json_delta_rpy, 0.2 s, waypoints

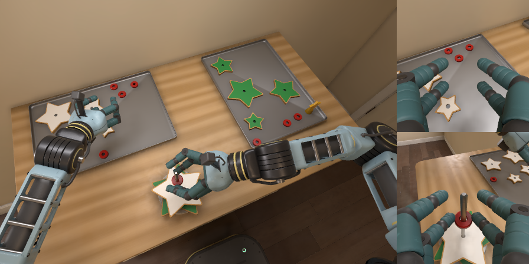R 407 111 166, 28 85 -45, 95 -31 1, 36, tips 19 -26 131, 19 26 131, -19 20 134, -19 -19 133. L 686 232 133, 78 -37 -50, -43 -91 0, 36, tips 19 26 131, 19 -26 131, -19 -28 132, -19 29 131. Base. Camera 270 129 668, 41 -19 -89, -37 -93 4

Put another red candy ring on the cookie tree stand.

{"right": {"position": {"x": -0.2, "y": -0.3, "z": -74.1}, "rotation": {"roll": 1.0, "pitch": 0.7, "yaw": -0.4}, "thumb": {"thumb_x": 0.0, "thumb_y": 1.5, "thumb_z": -0.3}, "index": {"index_x": 0.0, "index_y": 0.3, "index_z": 0.1}, "middle": {"middle_x": 0.0, "middle_y": -3.7, "middle_z": -0.6}, "ring": {"ring_x": 0.0, "ring_y": 4.5, "ring_z": -1.2}}, "left": {"position": {"x": -0.3, "y": -0.1, "z": 0.4}, "rotation": {"roll": 0.2, "pitch": -0.1, "yaw": 0.0}, "thumb": {"thumb_x": 0.0, "thumb_y": 0.3, "thumb_z": 0.1}, "index": {"index_x": 0.0, "index_y": -1.2, "index_z": 0.2}, "middle": {"middle_x": 0.0, "middle_y": 0.9, "middle_z": 0.6}, "ring": {"ring_x": 0.0, "ring_y": 0.1, "ring_z": -0.1}}, "base": {"forward": -0.1, "left": -0.1, "turn_left": 0.0}}
